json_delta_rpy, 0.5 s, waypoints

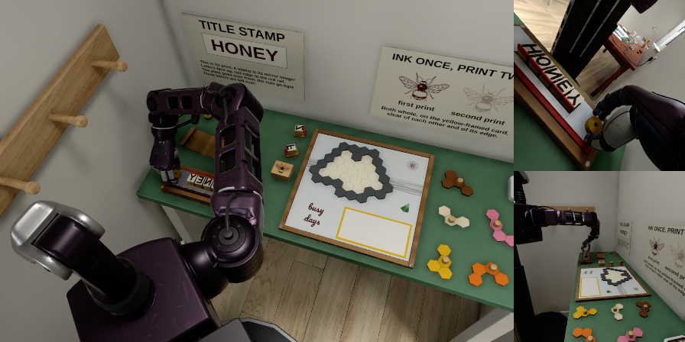R 473 -147 41, 0 0 -100, -77 64 0, 29, tips 12 19 105, 20 60 105, 6 60 105, -8 33 55, -18 33 50. Base. Camera -216 -122 980, 51 -19 -84, -49 -87 -10

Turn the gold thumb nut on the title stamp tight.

{"arm": {"position": {"x": 0.0, "y": -0.2, "z": -0.2}, "rotation": {"roll": 0.1, "pitch": -0.4, "yaw": -7.6}, "grip": 0.19, "thumb": {"thumb_x": 0.1, "thumb_y": 8.7, "thumb_z": 0.0}, "index": {"index_x": 0.0, "index_y": -6.7, "index_z": 0.0}, "middle": {"middle_x": 0.0, "middle_y": -6.8, "middle_z": 0.0}, "ring": {"ring_x": 0.0, "ring_y": 0.0, "ring_z": 0.1}, "little": {"little_x": 0.4, "little_y": 0.0, "little_z": -0.6}}}
